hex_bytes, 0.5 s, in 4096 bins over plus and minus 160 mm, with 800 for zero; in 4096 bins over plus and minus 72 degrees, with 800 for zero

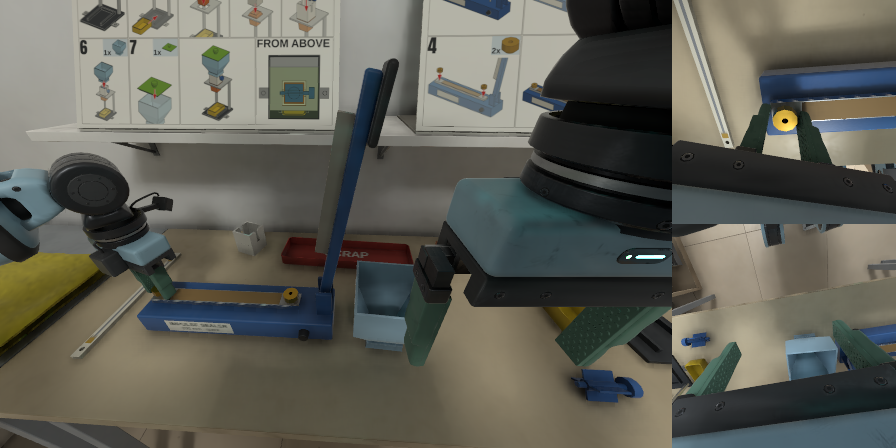R 120 164 90, 0 100 0, -100 0 0, 110. L -327 325 283, 0 100 1, 94 0 -34, 32. Base. Camera 1152, 0 54 84, 100 0 0

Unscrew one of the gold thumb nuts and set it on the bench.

8008008008008008000007FA7FF8018018016D0FFF800800800
